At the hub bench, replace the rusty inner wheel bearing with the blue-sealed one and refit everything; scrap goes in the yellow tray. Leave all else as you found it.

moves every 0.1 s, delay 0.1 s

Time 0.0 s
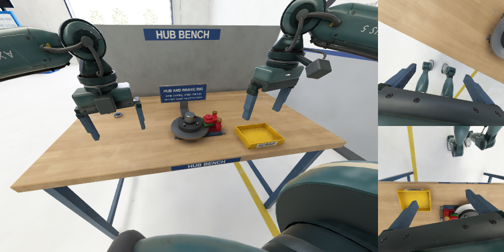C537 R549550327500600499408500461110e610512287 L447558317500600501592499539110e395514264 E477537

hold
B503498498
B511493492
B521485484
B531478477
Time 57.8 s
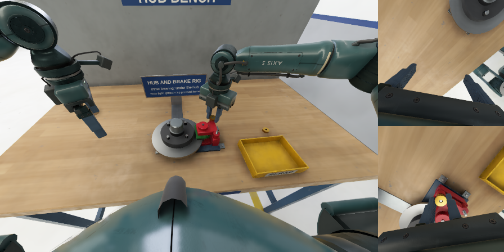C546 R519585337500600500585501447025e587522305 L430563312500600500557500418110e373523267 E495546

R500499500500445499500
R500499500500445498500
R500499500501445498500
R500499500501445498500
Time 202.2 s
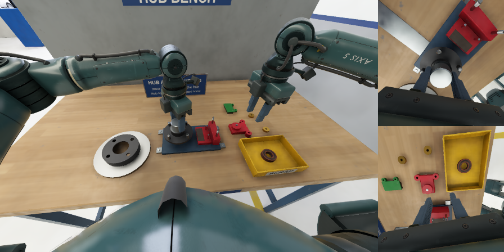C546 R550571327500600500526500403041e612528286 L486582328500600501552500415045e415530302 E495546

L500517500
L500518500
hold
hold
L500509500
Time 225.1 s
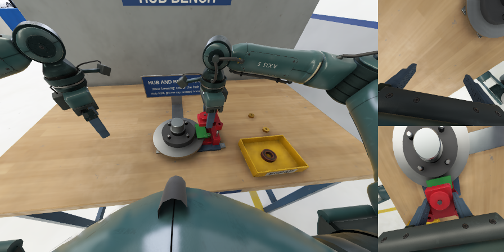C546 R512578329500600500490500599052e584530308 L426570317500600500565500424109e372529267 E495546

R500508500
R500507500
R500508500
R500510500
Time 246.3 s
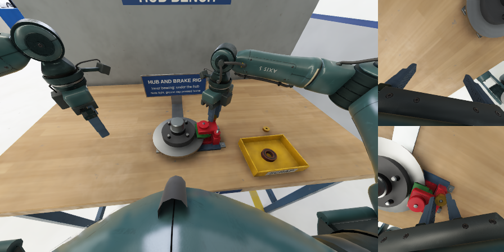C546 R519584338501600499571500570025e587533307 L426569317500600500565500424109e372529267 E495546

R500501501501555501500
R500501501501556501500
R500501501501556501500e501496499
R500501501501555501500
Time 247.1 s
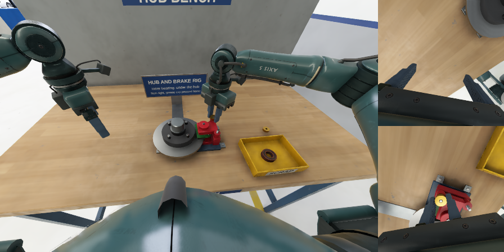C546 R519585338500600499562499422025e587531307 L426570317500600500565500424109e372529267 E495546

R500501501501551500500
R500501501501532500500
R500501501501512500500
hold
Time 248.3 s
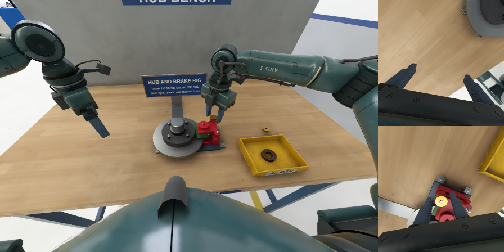C546 R519585338500600500574500433042e588532307 L426570317500600500565500424109e372529267 E495546

R500500500500445500500
R500500500500445500500
R500500500500445499500
R500500500500445499500e500499500
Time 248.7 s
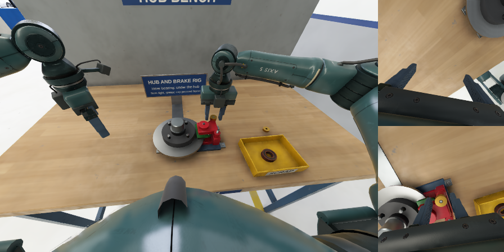C546 R519585338500600500600500510042e588533307 L426570317500600500565500424109e372529267 E495546

R500500500500445500500
R500500500500445500500
R500500500500445500500
R500500500500445500500
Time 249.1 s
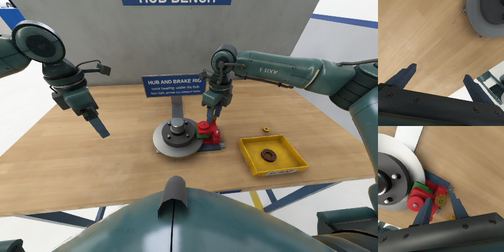C546 R519585338500600500567500574042e587534307 L426570317500600500565500424109e372529267 E495546

R500500500500445499500
R500500500500445499500
R500500500500445500500e500500500
R500500500500445500500
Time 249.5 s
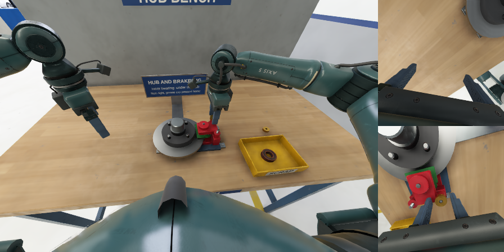C546 R519585338500600500490500600042e587535307 L426570317500600500565500424109e372529267 E495546

R500500500500445500500
R500500500500445499500
R500500500500449499472
R500500500500468500500
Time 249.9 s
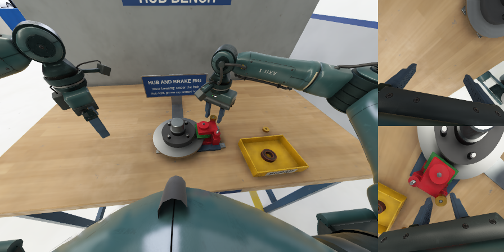C546 R519585338500600500420500560042e587535307 L426570317500600500565500424109e372529267 E495546

R500500500500493500500
R500501500500522500500
R500501500500544500500e499495500
R500501500500553500500
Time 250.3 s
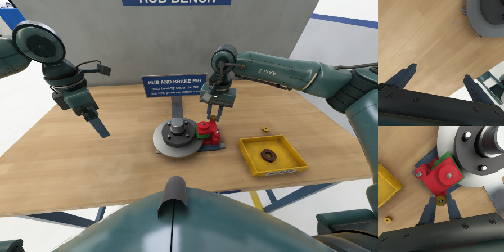C546 R519585338500600500405500531025e587536307 L426570317500600500565500424109e372529267 E495546

R500501500500555501500
R500501500500555501500
R499501500500555501500
R499501500500555501500
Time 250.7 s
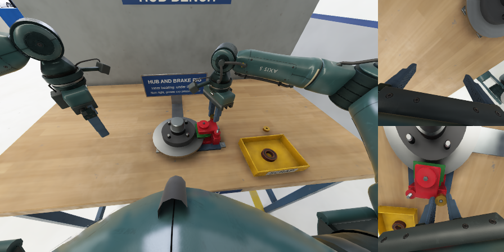C546 R519584338501600500456500590025e587533307 L426569317500600500565500424109e372529267 E495546

R499501500500555501500
R499501500501555501500
R499501501501555501500e502496499
R499501501501555501500
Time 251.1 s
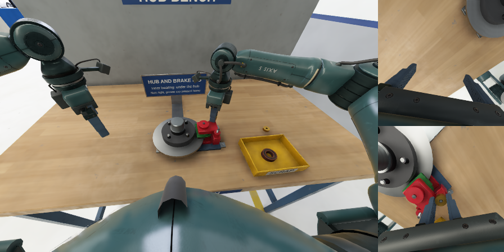C546 R519584338501600499546500589025e587533307 L426569317500600500565500424109e372529267 E495546

R499501501501555501500
R500501501501555501500
R500501501502556501500
R500501501502556501500
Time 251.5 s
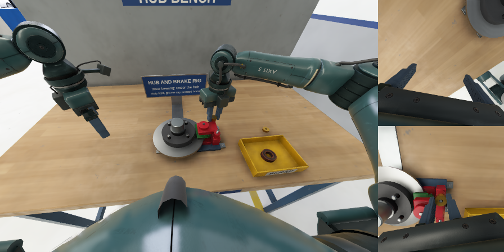C546 R519585338501600499597500525025e587533307 L426570317500600500565500424109e372529267 E495546

R500501501501555501500e501496499
R500501501501555501500
R500501501501555501500
R500501501501555500500
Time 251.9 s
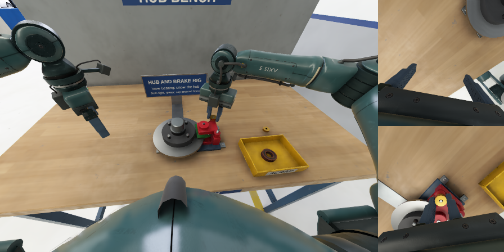C546 R519585338500600499583499444025e587532307 L426570317500600500565500424109e372529267 E495546

R500501501501555500500
R500501501501555500500
R500501501501551500500e501495499
R501501501501532500500
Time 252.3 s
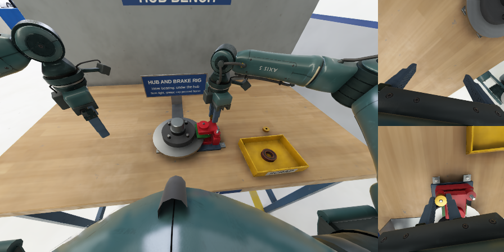C546 R519585338500600499525499403025e587531307 L426570317500600500565500424109e372529267 E495546

R500501501501512500500
hold
hold
R500501500501476500517
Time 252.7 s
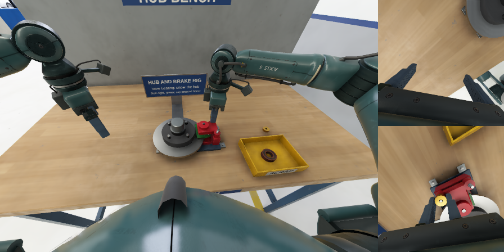C546 R519585338500600499485499401025e587530307 L426570317500600500565500424109e372529267 E495546

R501501500501453500500
R501501501501445500500
R500499501501444500500
R499499500501445500500
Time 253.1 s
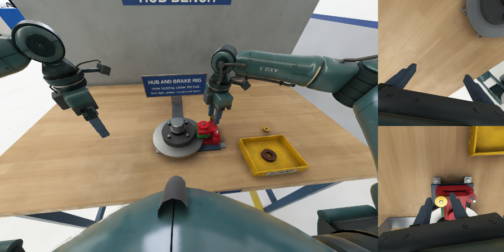C546 R519585338500600499540500408042e587531307 L426570317500600500565500424109e372529267 E495546

R500500500500445500500
R500500500500445499500
R500500500500445499500
R500500500500445500500e500499500
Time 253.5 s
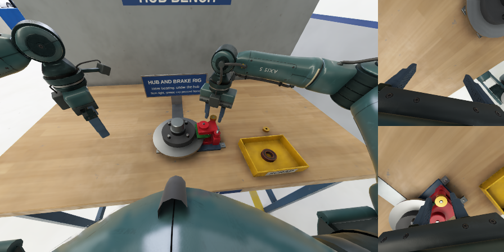C546 R519585338500600500595500468042e587533307 L426570317500600500565500424109e372529267 E495546

R500500500500445500500
R500500500500445500500
R500500500500445500500
R500500500500445500500
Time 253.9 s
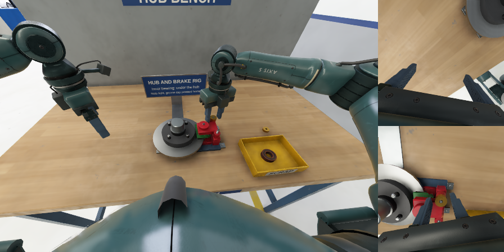C546 R519585338500600500587500549042e587533307 L426570317500600500565500424109e372529267 E495546

R500500500500445500500
R500500500500445500500
R500500500501445499500
R500500500501445499500e500499500
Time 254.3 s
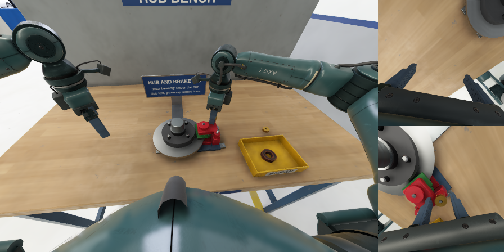C546 R519585338500600499522501598042e587535307 L426570317500600500565500424109e372529267 E495546

R500500500500445500500
R500500500499445500500
R500500500500449499472
R500500500500468500500
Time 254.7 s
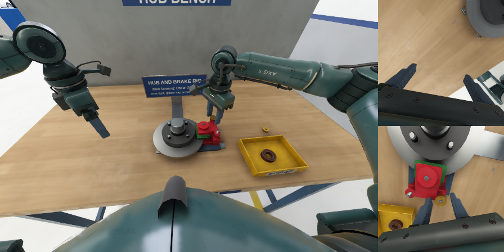C546 R519586338500600500451500587042e588535307 L426570317500600500565500424109e372529267 E495546

R500500499500492500500
R500500500500522500500
R500500500500544500500
R500500500500553500500e499495500
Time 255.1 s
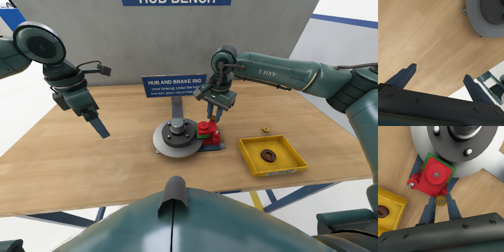C546 R519585338500600500426500567025e587536307 L426570317500600500565500424109e372529267 E495546

R500500500500555501500
R499500500500556501500
R499500500500555501500
R499500500500555501500
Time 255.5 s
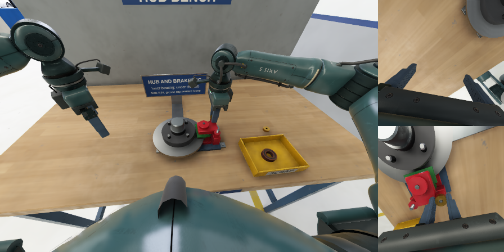C546 R519585338500600500507500600025e587533307 L426569317500600500565500424109e372529267 E495546

R499500501501555501500
R500500501501555501500
R500500501501555501500e502497499
R500500501501556501500
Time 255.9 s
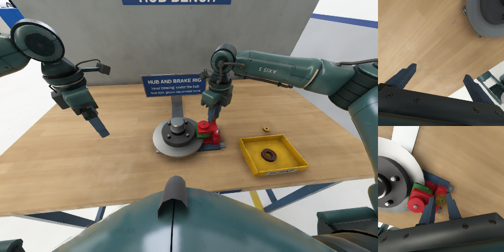C546 R519585338501600499578500562025e587533307 L426569317500600500565500424109e372529267 E495546

R500500501501554501500
R500500500500488500500 L500500500
hold
hold
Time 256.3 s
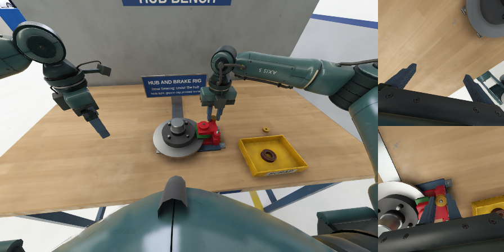C546 R519585338500600500598500521025e587534307 L426570317500600500565500424109e372529267 E495546

hold
hold
R500500499500504500500
R500500499500509500500
R500500499500510500500
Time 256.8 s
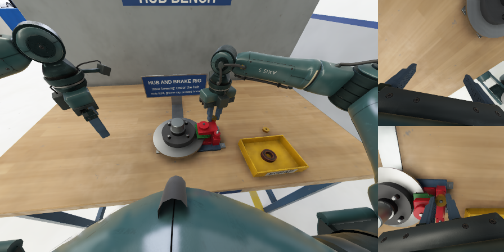C546 R519585338500600499594500534023e587534307 L426570317500600500565500424109e372529267 E495546

hold
hold
R500500500500505500517
hold
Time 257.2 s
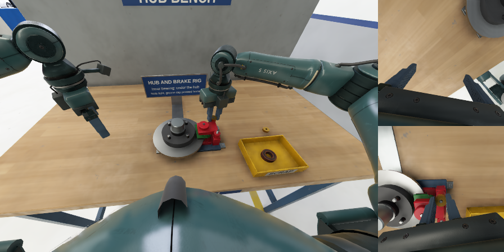C546 R519585338500600500595500530023e587534307 L426570317500600500565500424109e372529267 E495546

hold
R500498500
R500490500
R503483500
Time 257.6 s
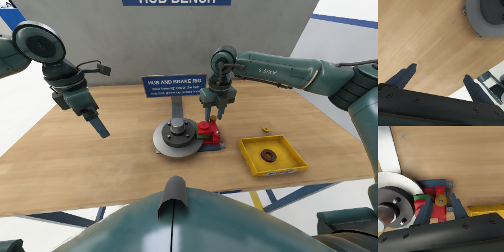C546 R519585338500600500596500527040e587534307 L426570317500600500565500424109e372529267 E495546

R514479500500498500500
R528480500500495500508
R540492500500492500500
R548505501500491500500
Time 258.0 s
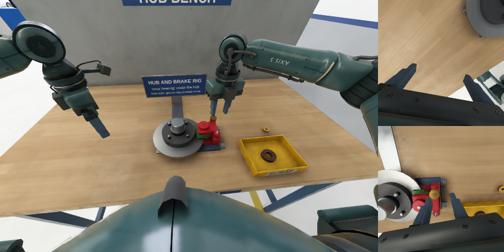C546 R526577338500600500595500530045e592531304 L426570317500600500565500424109e372529267 E495546

R551512501499490499500
R550513501500490499500e529505475
R550513501500490500500e528505473
R550511501500490500500e526505472
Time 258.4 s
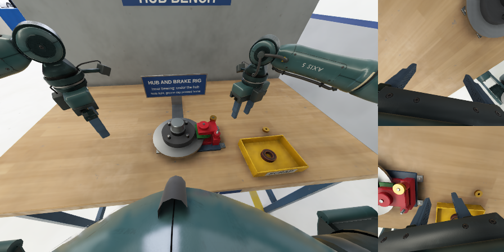C546 R547581339501600500590500543048e606533293 L426570317500600500565500424109e372529267 E495546

R551512501500490500500
R549513501500491500500
R542518501500492499500
R533523500500493499500
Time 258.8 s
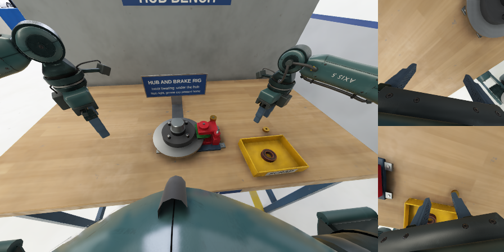C546 R569586339500600500583500556048e617536281 L426570317500600500565500424109e372529267 E495546

R519523500500496500500
R508518500
R502510500
R500503500
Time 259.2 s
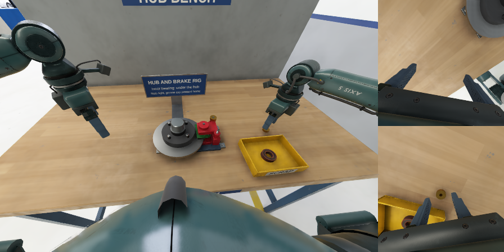C546 R578595339500600500579500562048e620539277 L426570317500600500565500424109e372529267 E495546

hold
hold
R499506500
R499513500501500500489
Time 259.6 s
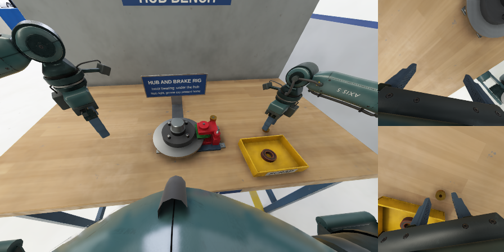C546 R578596339500600500579500561048e620539276 L426570317500600500565500424109e372529267 E495546

R499515500
R500513499
R500507499
R500502500
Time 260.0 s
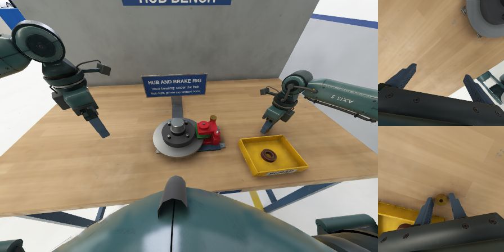C546 R578602339500600500579500561037e620540276 L426570317500600500565500424109e372529267 E495546

hold
R500500500500499500477
hold
hold
hold
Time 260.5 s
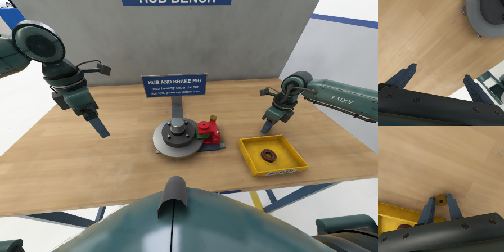C546 R578602339500600501578500562024e620541276 L426570317500600500565500424109e372529267 E495546

hold
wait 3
R497493499500496500500
R493486498500490500500
R484484496500476499500
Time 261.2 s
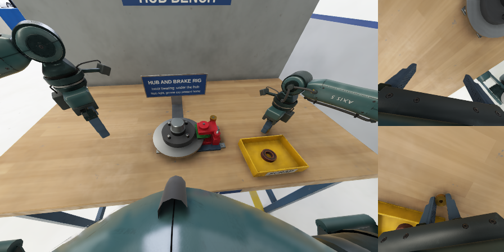C546 R578601339500600500577500564023e620540276 L426570317500600500565500424109e372529267 E495546

R476485493499461499500e496495508
R470486491499453500500e495494510
R468486490499450500500e493495511
R468485490500449500500e491495513
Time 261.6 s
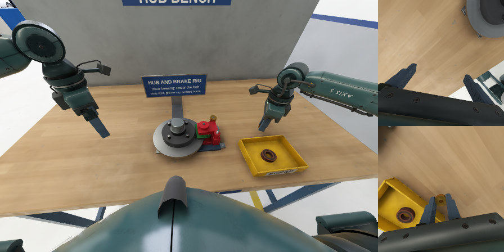C546 R568595336500600500535500594023e618539279 L426570317500600500565500424109e372529267 E495546

R469485490500449500500e490493513
R468485490500449500500
R468485490500449499500
R468485491499449499500
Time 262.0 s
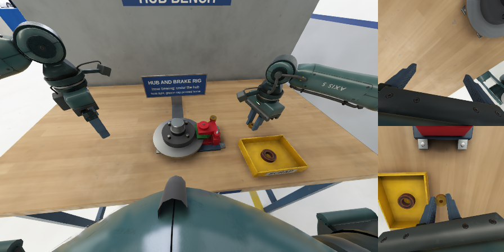C546 R554588331500600501458499591023e614536285 L426570317500600500565500424109e372529267 E495546

R468485491499448500500
R469485490499448500500
R469485490500449500500
R468485490500449500500e480490517
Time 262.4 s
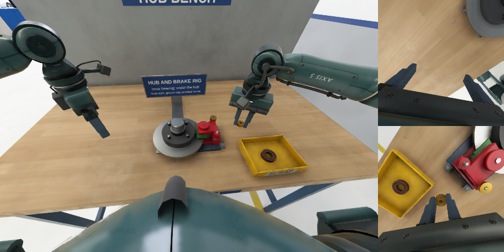C546 R542582328500600500410500543023e607534293 L426570317500600500565500424109e372529267 E495546

R468485490500449500500
R470486491500452500500
R474488492500457500500
R481493494500468500500
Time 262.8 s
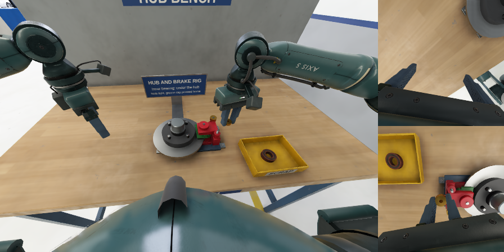C546 R527575323500600500409500460023e598531300 L426570317500600500565500424109e372529267 E495546

R488498496500480500500
R494500498500491500500
hold
hold
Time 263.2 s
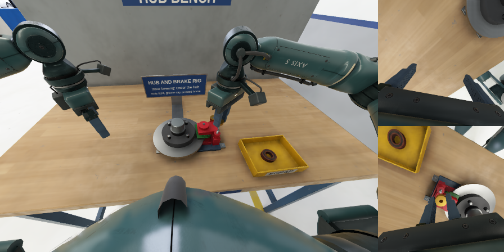C546 R521573321500600500427500431023e593531303 L426570317500600500565500424109e372529267 E495546

hold
R501508501
R502515501
R501517501
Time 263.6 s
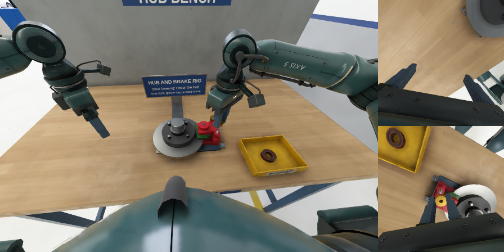C546 R521576321500600500427500431023e593531304 L426570317500600500565500424109e372529267 E495546

R501515500500499500500
R501511500500494500500
R500507500500489500500
R499504500500486500500
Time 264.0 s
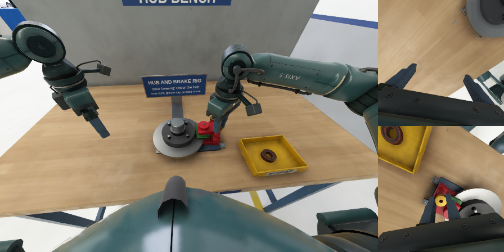C546 R521581321500600500430500429023e594535303 L426570317500600500565500424109e372529267 E495546

R500503500500484500500
R500503500500483500500
R500503500500484499500e498498501
R500503500500485499500
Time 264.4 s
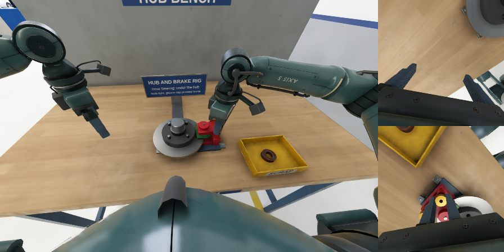C546 R521583321500600500451500413023e594536303 L426570317500600500565500424109e372529267 E495546

R500503500500487500500
R500505500500493500500
R500505501500502500500
R500504501501523500500
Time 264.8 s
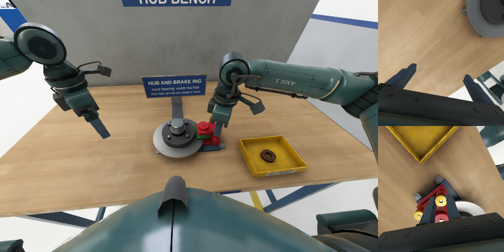C546 R521585321500600500464500407023e594536303 L426571317500600500565500424109e372529267 E495546

R500504501501544500500
R500504501501554500500
R500504501501556500500e502497499
R500504501501556500500
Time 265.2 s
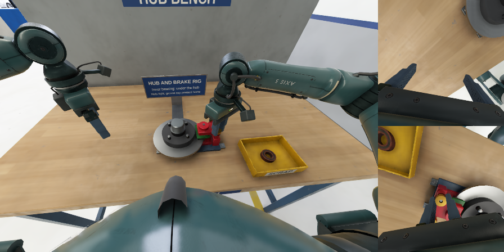C546 R521585321500600500416500446023e594537304 L426571317500600500565500424109e372529267 E495546

R501504501501556500500
R501504501501557501500
R501504501501557500500
R501504501501556500500
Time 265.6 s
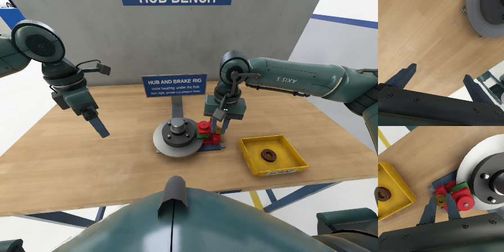C546 R521584321500600500404500527023e594535303 L426570317500600500565500424109e372529267 E495546

R501504501501556501500e501498499
R501504501501556500500e502497499
R501504501501557500500e502497499
R501504501501557501500e501500499
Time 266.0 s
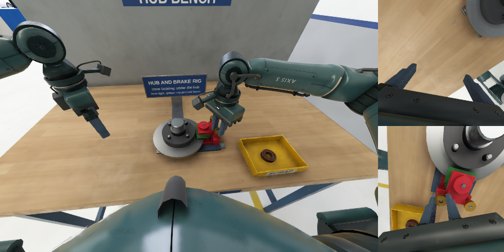C546 R521584321500600499446501584023e594534304 L426570317500600500565500424109e372529267 E495546

R501504501501556500500e502499499
R501504501501556500500e502499499
R501504501501556500500e502499499
R501503500501557500500e502499499
